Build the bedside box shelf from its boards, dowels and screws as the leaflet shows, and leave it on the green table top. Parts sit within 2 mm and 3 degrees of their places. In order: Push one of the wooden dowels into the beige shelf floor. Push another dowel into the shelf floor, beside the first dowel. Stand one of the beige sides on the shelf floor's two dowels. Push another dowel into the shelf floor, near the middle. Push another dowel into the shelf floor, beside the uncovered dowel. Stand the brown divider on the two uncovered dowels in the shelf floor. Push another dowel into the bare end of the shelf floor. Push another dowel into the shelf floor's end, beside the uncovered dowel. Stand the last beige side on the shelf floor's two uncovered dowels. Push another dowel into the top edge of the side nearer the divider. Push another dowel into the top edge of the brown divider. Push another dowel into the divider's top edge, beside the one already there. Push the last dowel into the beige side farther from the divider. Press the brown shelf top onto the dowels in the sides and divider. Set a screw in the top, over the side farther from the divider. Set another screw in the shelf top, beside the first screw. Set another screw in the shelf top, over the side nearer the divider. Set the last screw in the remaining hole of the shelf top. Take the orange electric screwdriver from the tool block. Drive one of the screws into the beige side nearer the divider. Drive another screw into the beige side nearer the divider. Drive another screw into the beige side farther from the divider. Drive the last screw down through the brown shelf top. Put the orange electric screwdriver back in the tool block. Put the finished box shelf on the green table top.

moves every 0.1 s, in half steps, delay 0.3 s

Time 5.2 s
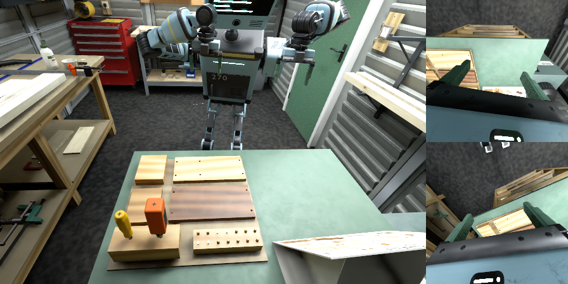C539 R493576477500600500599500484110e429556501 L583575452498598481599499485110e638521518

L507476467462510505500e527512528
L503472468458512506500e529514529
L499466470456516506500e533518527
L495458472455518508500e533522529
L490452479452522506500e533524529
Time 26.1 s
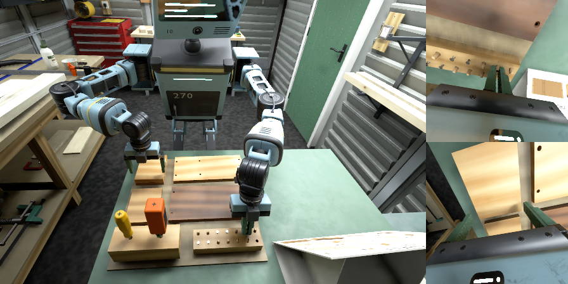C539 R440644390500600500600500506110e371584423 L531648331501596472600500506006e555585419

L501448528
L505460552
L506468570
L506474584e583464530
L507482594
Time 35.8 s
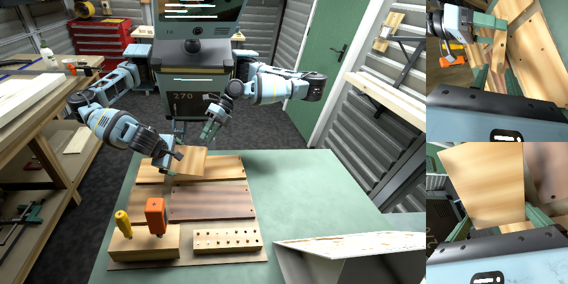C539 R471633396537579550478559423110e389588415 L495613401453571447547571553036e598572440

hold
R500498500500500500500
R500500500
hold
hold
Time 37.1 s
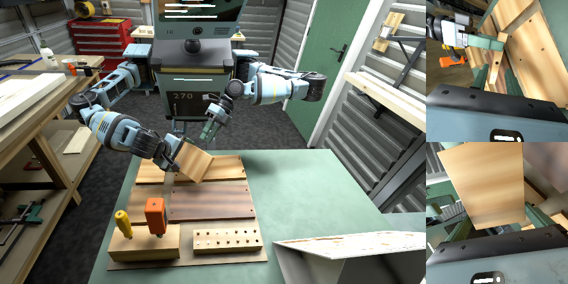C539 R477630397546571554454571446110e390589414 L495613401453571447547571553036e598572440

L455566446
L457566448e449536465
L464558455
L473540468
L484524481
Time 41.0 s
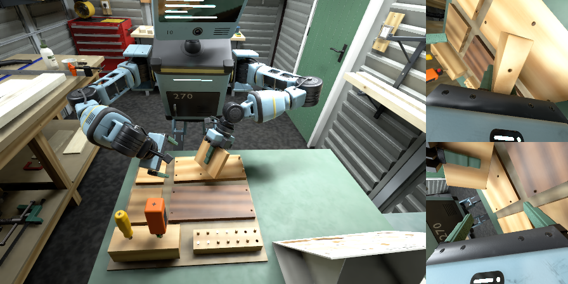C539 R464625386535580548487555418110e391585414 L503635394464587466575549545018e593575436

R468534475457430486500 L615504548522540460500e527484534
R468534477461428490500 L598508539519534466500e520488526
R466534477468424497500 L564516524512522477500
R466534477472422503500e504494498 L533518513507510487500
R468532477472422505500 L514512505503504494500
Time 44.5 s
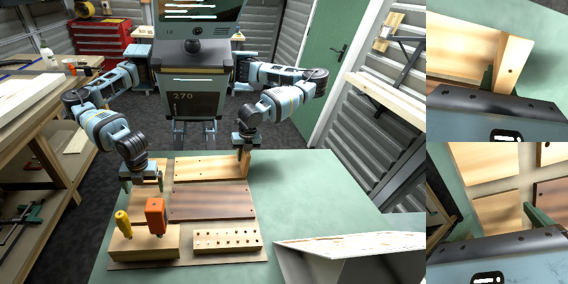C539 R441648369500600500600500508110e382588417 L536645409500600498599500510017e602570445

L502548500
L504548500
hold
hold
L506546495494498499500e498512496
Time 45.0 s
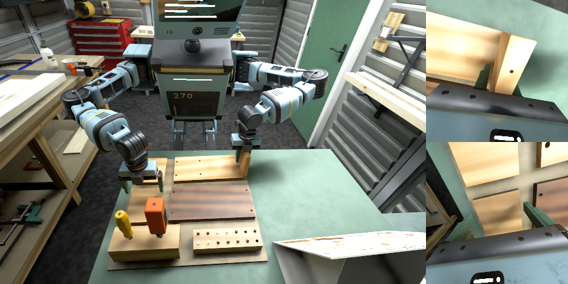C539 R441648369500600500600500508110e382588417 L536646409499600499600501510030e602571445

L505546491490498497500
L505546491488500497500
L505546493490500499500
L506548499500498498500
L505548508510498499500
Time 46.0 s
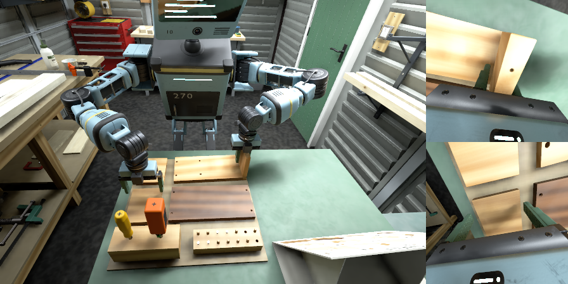C539 R441648369500600500600500508110e382588417 L536646409499600501600501510030e602571444

L505544493486498497500
L504546502496500498500
L505548512510500499500
L503548516516498501500
L505544514514498501500e495514492
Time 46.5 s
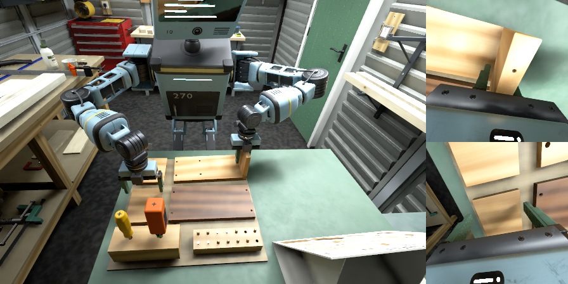C539 R441648369500600500600500507110e382588417 L536646408500600494600501510030e602571445

L507544507504500500500
L506546499494500499500
R502500496 L506544495490500499500
L507544493486500497500
L506546501496500498500
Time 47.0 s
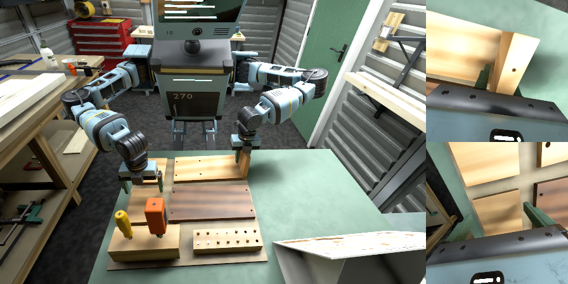C539 R441648369500600500600500507110e382588417 L536647409499600499600501510030e601570444

L505548510510500501500
L505548516516500501500
L507546513514500501500
L507544507504500500500
L506546499494498499500
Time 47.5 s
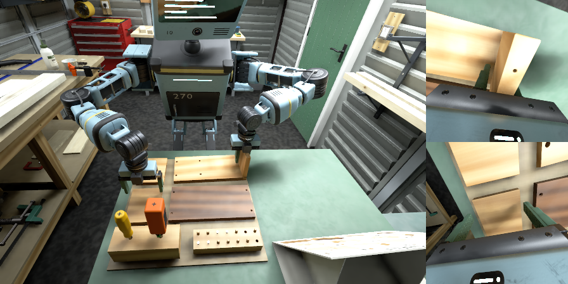C539 R441648369500600500600500507110e382588417 L535647409499600500600501510030e601570444

L506544495488498499500
L507544493486500499500
L506546501498500500500
L507548509510500501500
L507548513516500501500e493514491
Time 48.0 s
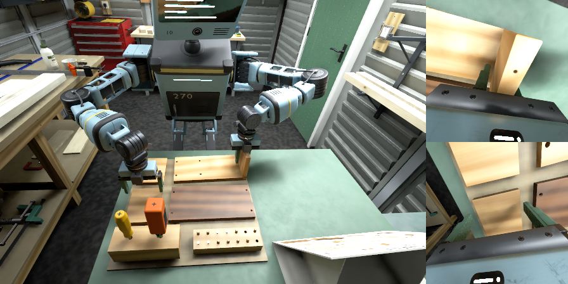C539 R441648369500600500600500507110e382588417 L535647408500600495599501510030e602571444

L507546511514500501500
L505546508504500500500
L506546499494500499500
L506546495490500499500
L507546491486500499500
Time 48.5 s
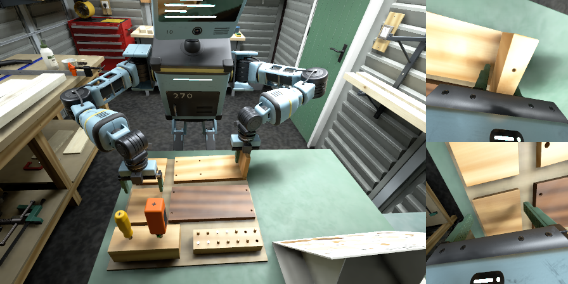C539 R441648369500600500600500507110e382588417 L535647409499600501600501510030e601570444

L506546499496500500500
L507548507510498499500
L505548514516498501500
L505546512514500501500
L507546507504500500500
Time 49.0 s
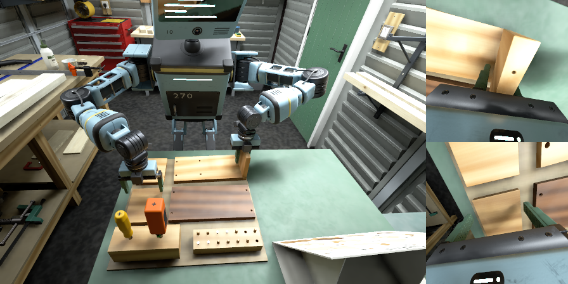C539 R441648369500600500600500508110e382588417 L535647409499600496600501510030e602570445

L506546499494500499500
L507546493490500499500
L507546491486500499500
L506546497496500498500
L507548507510500499500
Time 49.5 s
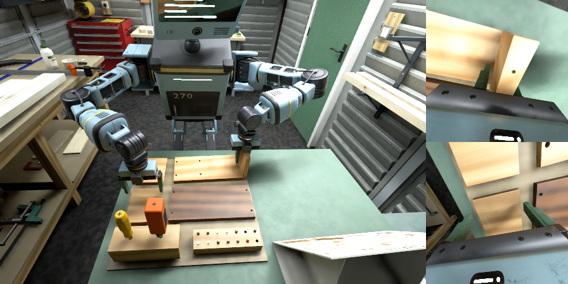C539 R441648369500600500600500508110e382588417 L536647409500600497599501510030e602571444

L507548507508500501500
L506546501
hold
hold
L506546495494498499500e495510494
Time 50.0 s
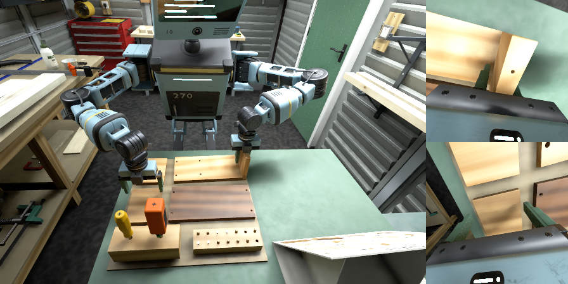C539 R441648369500600500600500507110e382588417 L536647409499600499600501510030e602571444

L507546493490498497500e498510496
L507546493488498497500
L507546493490500499500
L506548501500500500500
L507548509510498499500
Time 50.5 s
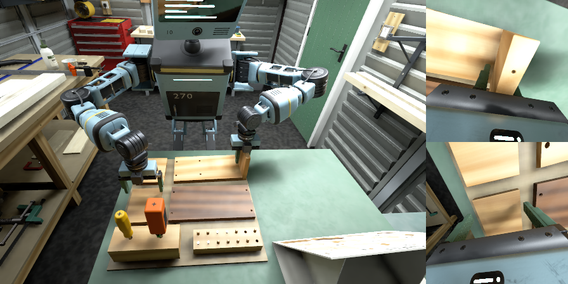C539 R441647369500600500600500507110e382588417 L536647408500600495600501510030e601570444

L505548514514498501500
L505546512514500501500
L507546507506500499500
L506546501496500498500
L506544501498500498500
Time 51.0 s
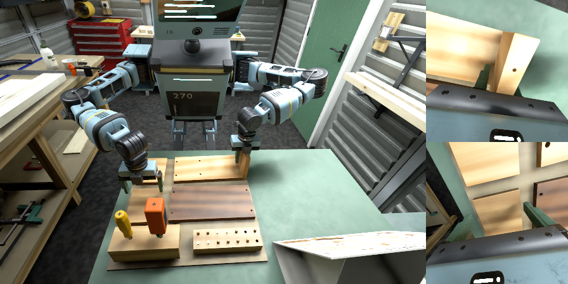C539 R441648369500600500600500507110e382588417 L535647409499600501599501510030e601570444

L504546504500500500500
hold
L506544501
hold
hold
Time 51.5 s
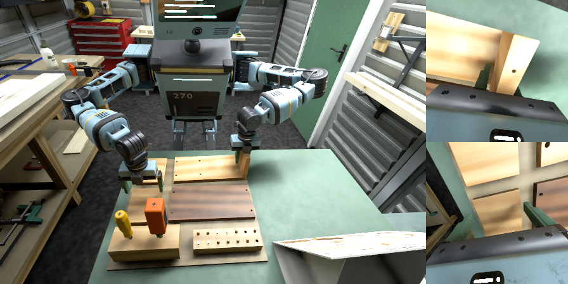C539 R441648369500600500600500508110e382588417 L535647409500600499600500510030e601570444

hold
L506522501
L506496501
Re500498500 L506456501e507474513
L502412502e508454519
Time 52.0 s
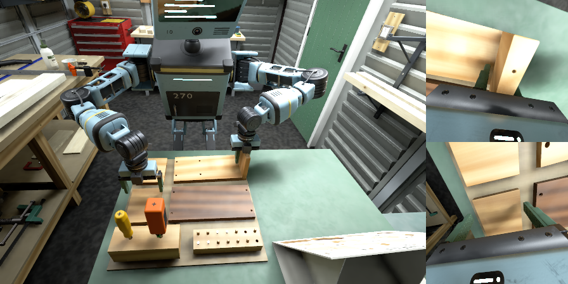C539 R441648369500600500600500507110e382588417 L535647409500600499600500510030e601570444

L500390500e504448520
L497392490498500500489
L490424455494500499500
L480462415488500499500
L474492392484502499500e452490456
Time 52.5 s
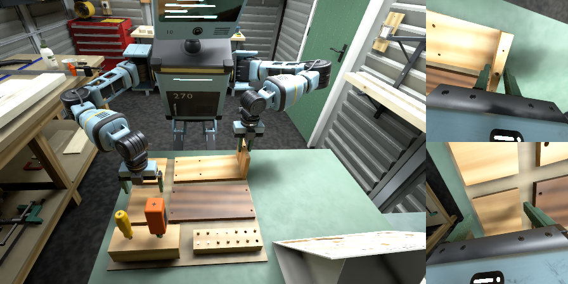C539 R441648369500600500600500507110e382587417 L536628409500600498599501510030e603562447

L471508382482502498500
L471512380480502498500
L471516380480502500500
L473522382480502500500
L473528384480502498500e440520459
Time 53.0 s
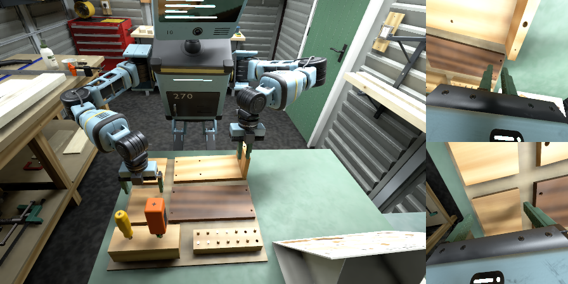C539 R441648369500600500600500507110e382588417 L530621384501599485600500509019e593557440

L473536386480502498500e434528458
L471542386480502498500e430534458
L474546388480502500500
L474542388480502500500
L477540398482500498500
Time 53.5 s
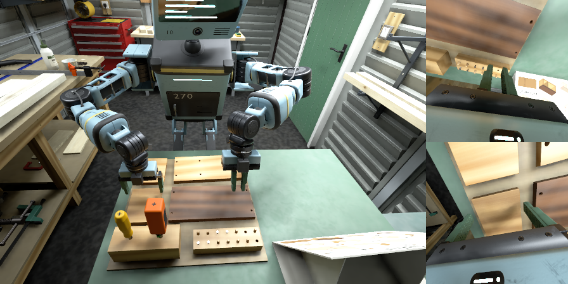C539 R441648369500600500600500507110e382588417 L523628353502595469600500507019e576563427

L478540410484500497500
L484536437488502499500
L491534465492502499500
L499522484
hold
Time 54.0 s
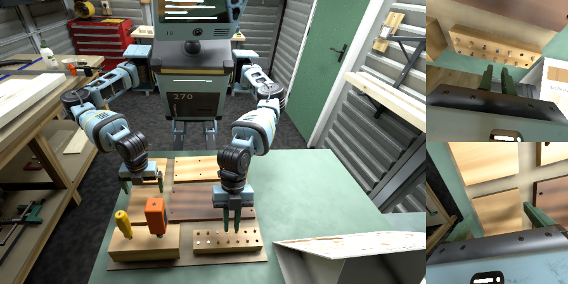C539 R441648369500600500600500507110e382588417 L517640325503589455600500506019e551579418

hold
hold
L498514498
L498526496
L498530496
L498524498
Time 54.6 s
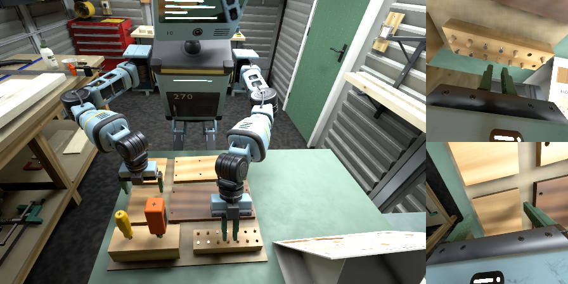C539 R441648369500600500600500508110e382588417 L517642323503588453600500506019e548581418

L500512500
hold
hold
L500502500500500500481
hold
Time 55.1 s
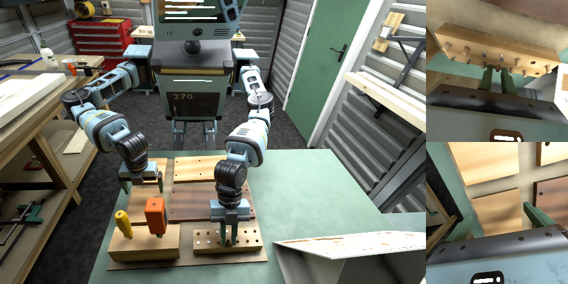C539 R441648369500600500600500507110e382588417 L516648323503588453600500506019e546585418

hold
hold
hold
hold
hold
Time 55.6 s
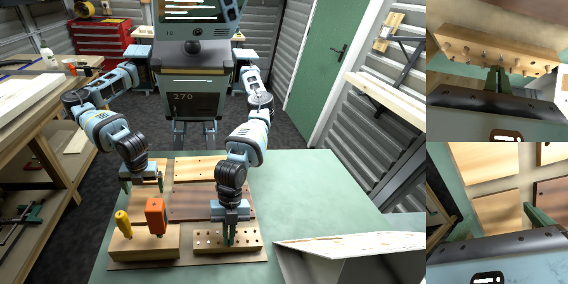C539 R441648369500600500600500507110e382588417 L516648323503588453600500506006e546585418

hold
L500476502
L499452506
L491446529
L481458554
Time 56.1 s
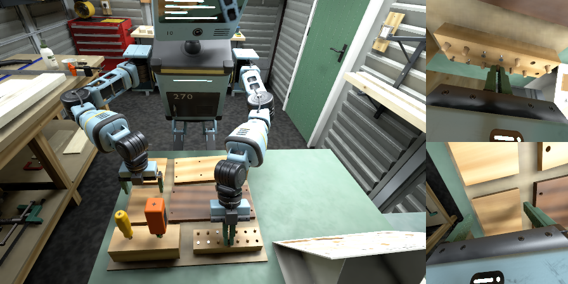C539 R441648369500600500600500507110e382588417 L516648323503588453600500506006e546585418

L481466572
L474474589
L469478599e546448518
L466480610502498500500
L464486616
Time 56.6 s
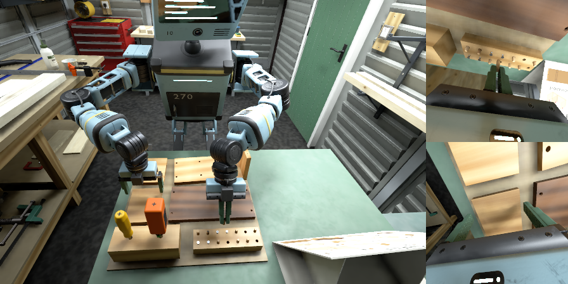C539 R441648369500600500600500507110e382588417 L512636335503588452600500506006e557573419

L462508616
L462526616
L464538614
L464540610
L465538602
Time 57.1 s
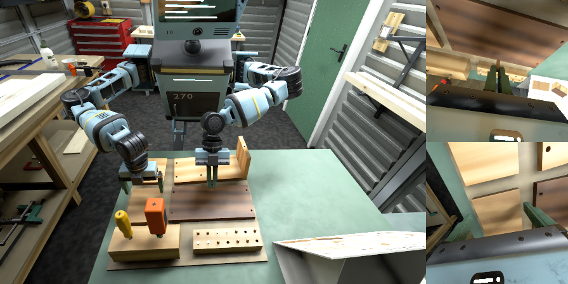C539 R441648369500600500600500508110e382588417 L502633365503588452600500506006e567562424

L472534587e473510490
L481534558e477510490
L490530527
L497518510
hold
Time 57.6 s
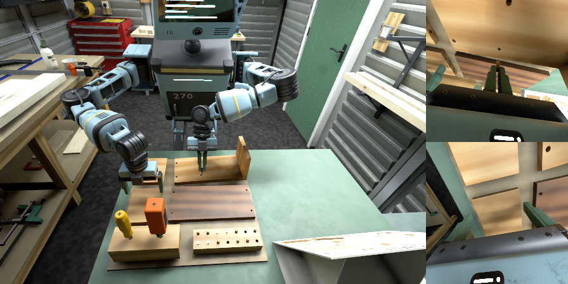C539 R441648369500600500600500507110e382588417 L493643392503588453600500506006e563564422

L500500500
hold
L500502498
L500504496
L499508494
L501508494
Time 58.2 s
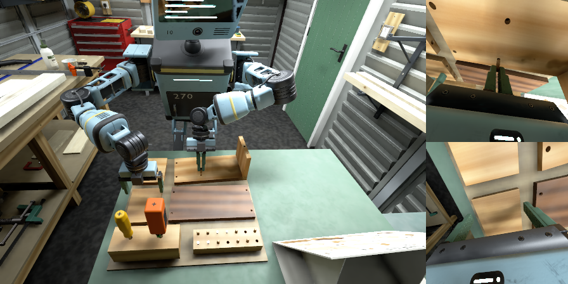C539 R441648369500600500600500508110e382588417 L492646394503588453600500506006e561566421

L502508496
L502510498
L500512500
L500514500
L500512500
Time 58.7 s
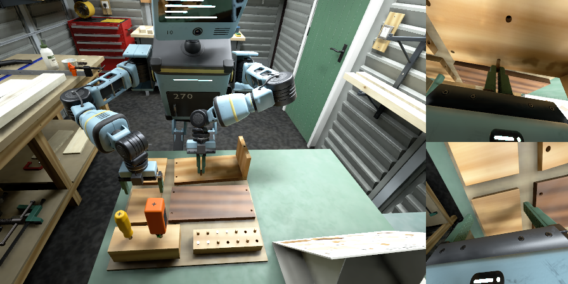C539 R441648369500600500600500507110e382588417 L492648393503588453600500506006e561567421

L500508500
L500506500500500500513
hold
hold
hold
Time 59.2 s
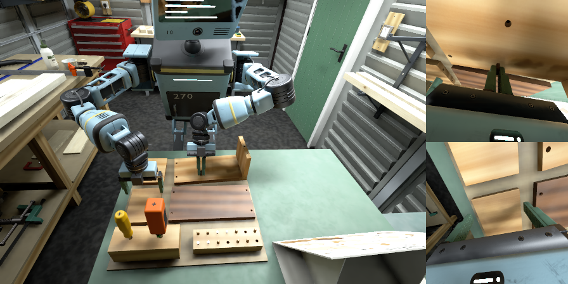C539 R441648369500600500600500507110e382588417 L492651393503588453600500506007e561569421

L500496502
L502478502508500501500
L504462502518500502500
L510472503536500501500
L513492507552500501500
L513500507555500503500
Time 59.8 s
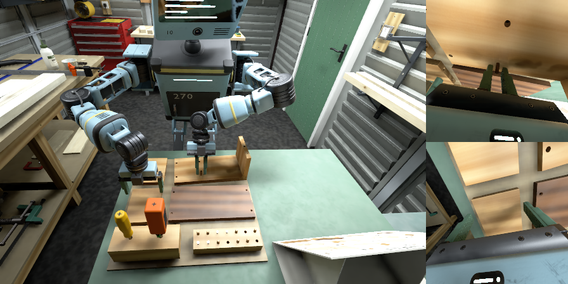C539 R441648369500600500600500507110e382588417 L492649393503589455600500506019e561568421

L511500507549500504500
L505504506530500503500
L500512502
L500518502
L500518500
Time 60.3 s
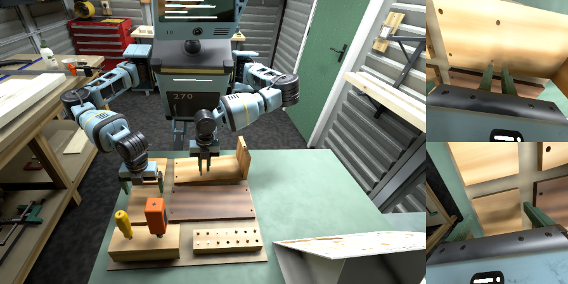C539 R441648369500600500600500507110e382588417 L496645394500600495600500506019e565569422

L500516500
L500520500
hold
hold
L504502502
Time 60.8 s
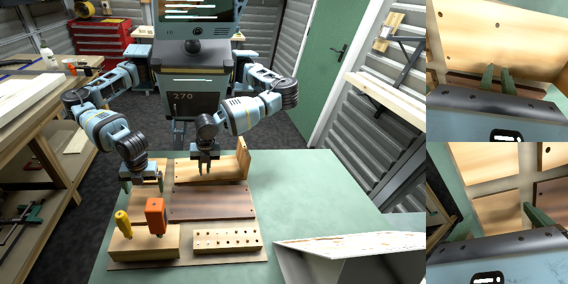C539 R441648369500600500600500507110e382588417 L495648395499600499600501506019e565572422

L502488498
L501470488
L500460478e496474502
L501474484
hold
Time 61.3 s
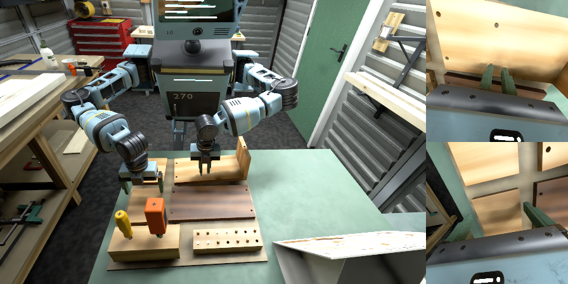C539 R441648369500600500600500508110e382588417 L496648394499600500600501506019e565572422

hold
L510496479496500500500
L524492454492500499500
L537492426488500499500
L547496405484500499500
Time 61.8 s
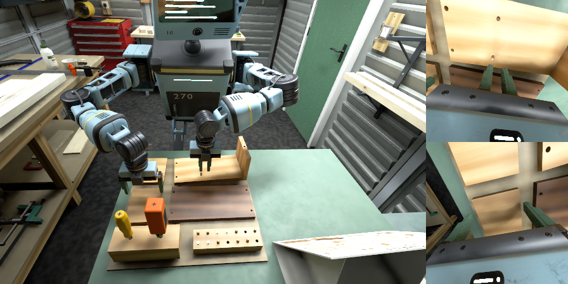C539 R441648369500600500600500508110e382588417 L496643391500600500600501507019e565568422

L554498393480500500500
L558498386478500500500
L558496384478500498500e496506498
L558496384480500498500
L558496384478500498500
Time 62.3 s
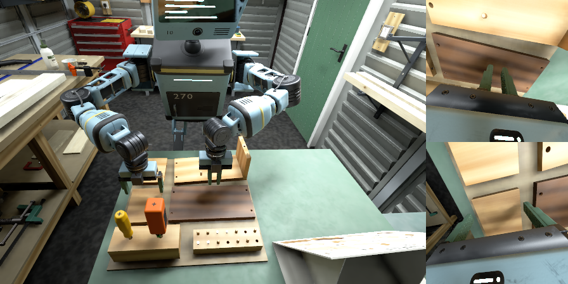C539 R441648369500600500600500507110e382588417 L507641371500599487600501506019e567570422

L558498386478500500500
L552498391480500500500
L547500401482500498500
L532508431486500499500
L518516460490500499500
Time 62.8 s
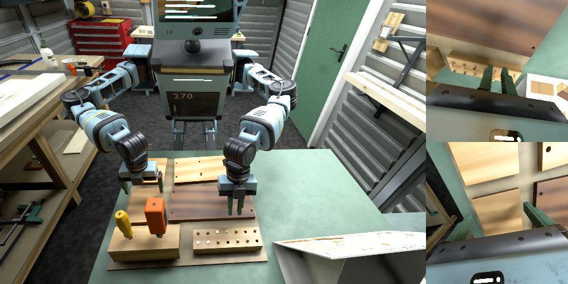C539 R441648369500600500600500507110e382588417 L523640340501595469600501506019e564574421

L506514483
L501504494
hold
hold
hold
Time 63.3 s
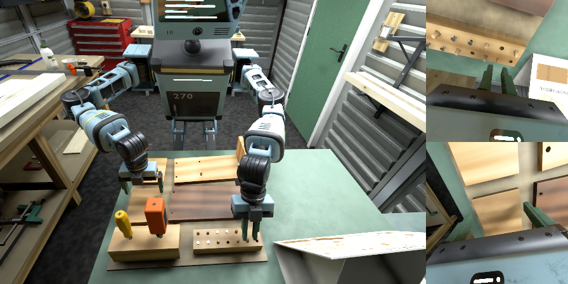C539 R441648369500600500600500507110e382588417 L532643324502591459600500506019e555581419

hold
L500514502
L500526502
L500528500
L498520500
